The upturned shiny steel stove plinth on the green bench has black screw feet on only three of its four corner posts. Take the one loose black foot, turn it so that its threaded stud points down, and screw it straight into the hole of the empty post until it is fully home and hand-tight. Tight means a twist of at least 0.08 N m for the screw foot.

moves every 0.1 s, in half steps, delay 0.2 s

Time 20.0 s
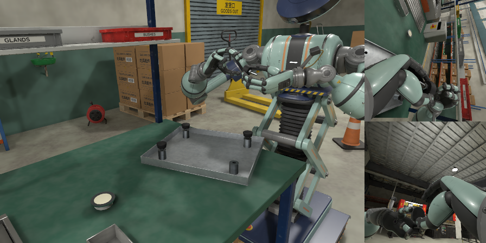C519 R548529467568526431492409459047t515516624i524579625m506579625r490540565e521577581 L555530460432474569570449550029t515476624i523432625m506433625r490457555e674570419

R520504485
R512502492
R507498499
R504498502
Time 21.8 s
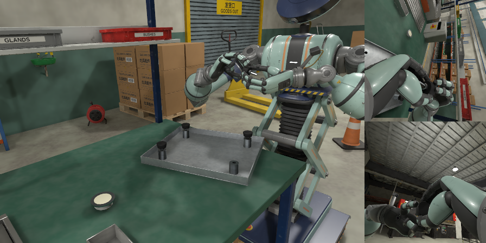C519 R552531462568526431492409459032t515523624i524569625m506571625r490540565e521579577 L555530460432474569570449550029t514476624i523432626m506433625r490457555e674570419

Rr500500497 Lt502484496i499509497m500508497
Lt501494499i500503499m500503499
Rr500500497 Lt500501500i500499500m500499500
hold
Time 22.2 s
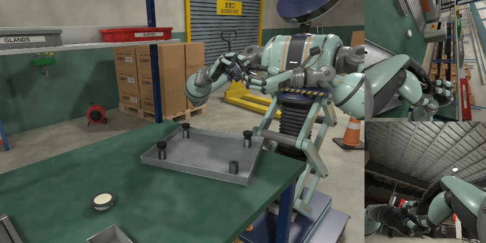C519 R552531462568526431492409459030t515524624i524569625m506570625r490540561e521579577 L555530460432474569570449550029t514477624i523432625m506433625r490457555e674570419

Rr500501497 Li500499500m500499500
Lt500501500i500499500m500499500
Lt500503500i500497500m500497500
Rm499492498r500501499 Lt501506500i500494500m500493500r500501503
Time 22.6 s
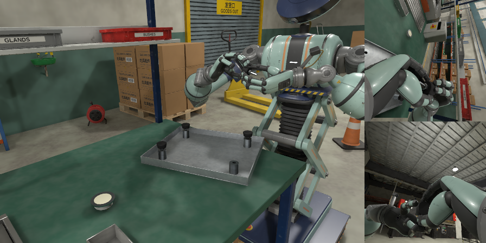C519 R552531462568526431492409459030t515524624i524569625m506570625r490541558e521579577 L555530460432474569570449550033t514478624i524430626m506431626r490457555e674570419

Lt501504500m500494500r500503506
Lt501501500m500497500r500503507
R500498504r500501499 L504500502r500501506
R487496514501500503500e495492498 L517504488r500500504
